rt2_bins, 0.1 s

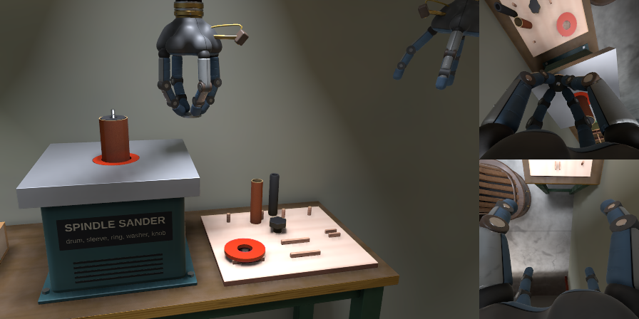R 674 -78 383, 2 11 -99, 81 -59 -5, 195, tips 0 -110 179, 109 0 179, 0 109 179, -109 0 179. L 621 526 328, 0 -1 -100, -87 -49 0, 25, tips 0 20 179, 25 0 180, 0 -25 180, -23 0 180. Base. Camera -255 510 475, 95 -10 -29, -10 -99 2

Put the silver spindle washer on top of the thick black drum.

0 128 128 128 128 128 128 0 128 128 128 128 128 128 128 128 128 128 128 128 123 144 135 128 128 128 241 128 128 128 128 128 128 128 128 128 128 128 128 128 128 128
